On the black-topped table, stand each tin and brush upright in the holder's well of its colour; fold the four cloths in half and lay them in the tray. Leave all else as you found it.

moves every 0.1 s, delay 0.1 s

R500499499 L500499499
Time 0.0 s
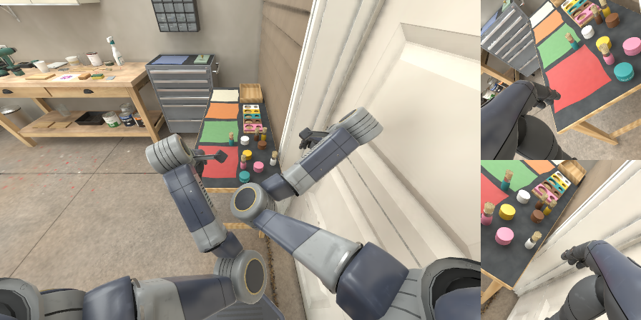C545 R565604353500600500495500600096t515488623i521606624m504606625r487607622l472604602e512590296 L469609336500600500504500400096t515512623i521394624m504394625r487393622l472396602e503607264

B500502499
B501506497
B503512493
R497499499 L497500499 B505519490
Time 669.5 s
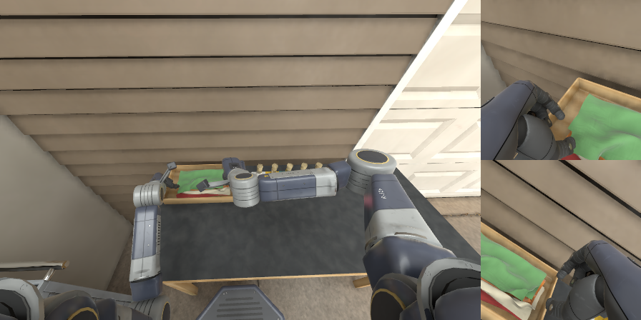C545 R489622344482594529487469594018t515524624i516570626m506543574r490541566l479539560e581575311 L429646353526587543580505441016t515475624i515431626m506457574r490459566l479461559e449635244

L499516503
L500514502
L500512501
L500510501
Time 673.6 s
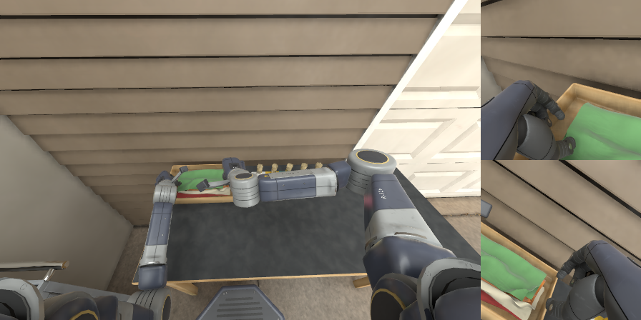C545 R489622344482594529487469594018t515524624i516570626m506543574r490541566l479539560e581575311 L425656365512587548579520442016t515475624i515431626m506457574r490459566l479461559e448635248

L500482490
L499484486498500498500
L499487482497501497500
L500489479497502496500
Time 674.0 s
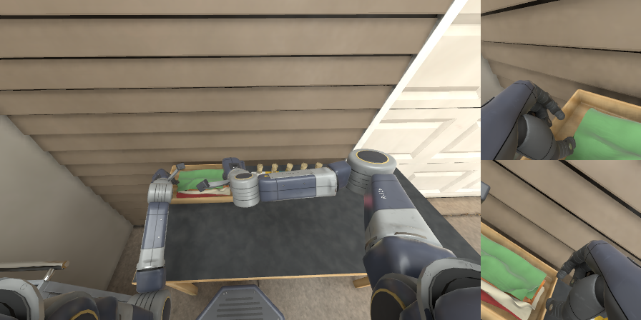C545 R489622344482594529487469594018t515524624i516570626m506543574r490541566l479539560e581575311 L425649361513587547580519442016t515475624i515431626m506457574r490459566l479461559e448635247

L500490478496501496500
L500490480497501497500
L500492483497501497500
L500493485497501497500
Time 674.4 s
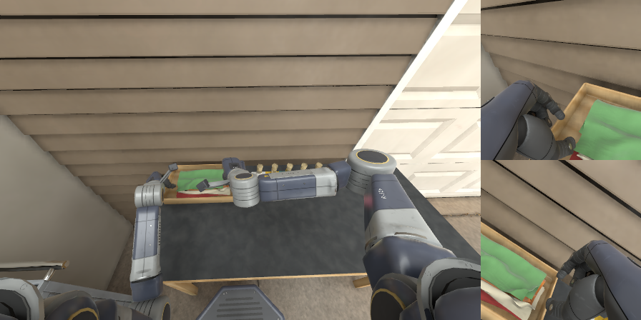C545 R489622344482594529487469594018t515524624i516570626m506543574r490541566l479539560e581575312 L425644352519589542579512440016t515475624i515431626m506457574r490459566l479461559e449635243

L500494487498501498500
L500495490
L500496493499500499500
L500498495
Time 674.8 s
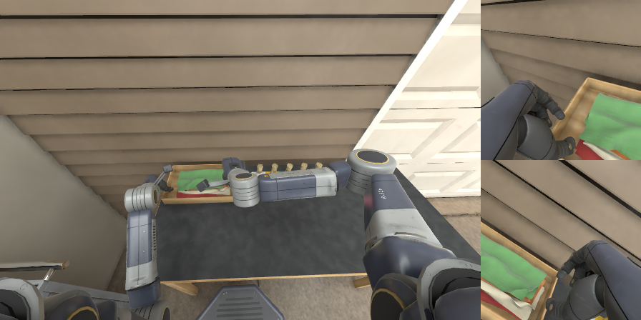C545 R489622344482594529487469594018t515524624i516570626m506543574r490541566l479539560e581575311 L425642347522589540579508439016t515475624i515431626m506457574r490459566l479461559e449636241

hold
hold
hold
L501501502
L502504505501500501500
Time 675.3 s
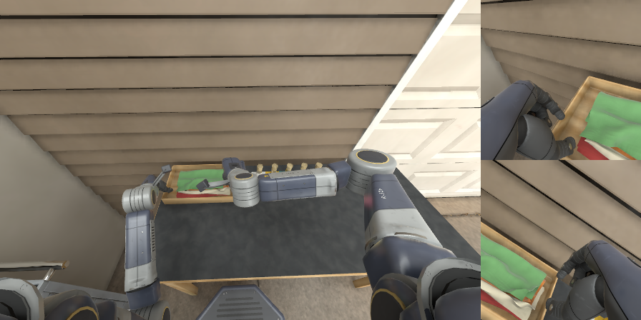C545 R489622344482594529487469594018t515524624i516570626m506543574r490541566l479539560e581575311 L425641345523589539579506439016t515475624i515431626m506457574r490459566l479461559e449636241

L502506507502500502500
L502508508502499503500
L503509509503499503500
L503510511504499504500
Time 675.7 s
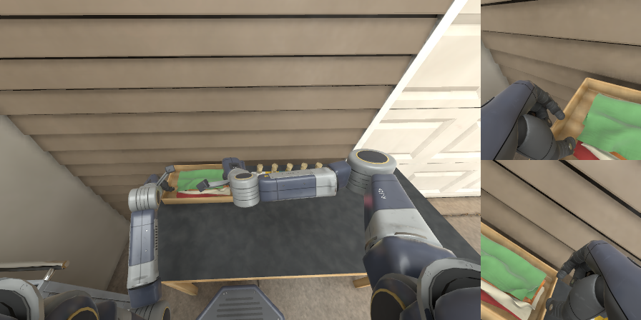C545 R489622344482594529487469594018t515524624i516570626m506543574r490541566l479539560e581575311 L426644349520589541579510440016t515475624i515431626m506457574r490459566l479461559e449636241

L503511512504499504500
L503512513504499504500
L502513511503499503500
L502514508502499502500
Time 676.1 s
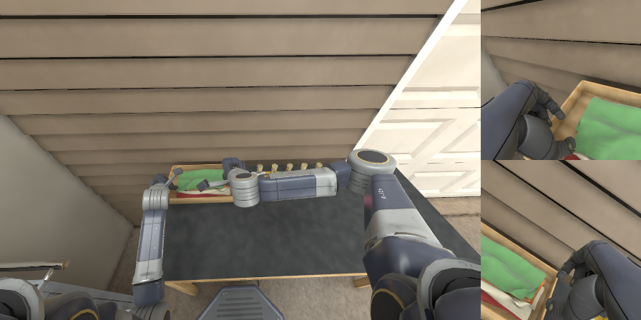C545 R489622344482594529487469594018t515524624i516570626m506543574r490541566l479539560e581575312 L427649355515588545579517441016t515475624i515431626m506457574r490459566l479461559e449636241

L501513504502499501500
L501512502
L501511500
L501509500
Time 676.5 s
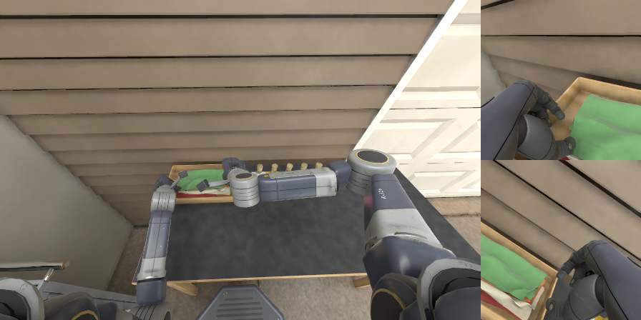C545 R489622344482594529487469594018t515524624i516570626m506543574r490541566l479539560e581575311 L427655357512587548579520443016t515475624i515431626m506457574r490459566l479461559e450636241

L500506500
L500504500
hold
hold
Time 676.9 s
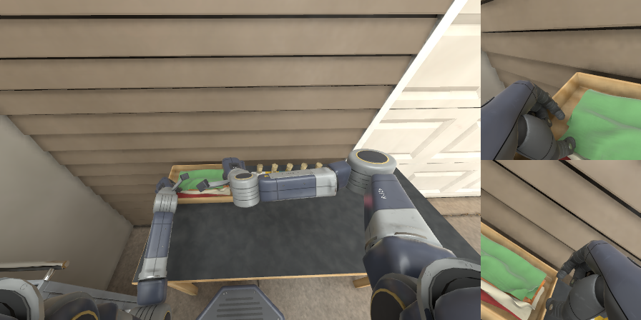C545 R489622344482594529487469594018t515524624i516570626m506543574r490541566l479539560e581575311 L427659358512587548579520443016t515475624i515431626m506457574r490459566l479461559e450636241

L500499501
L499499504
L498499506
L498500506
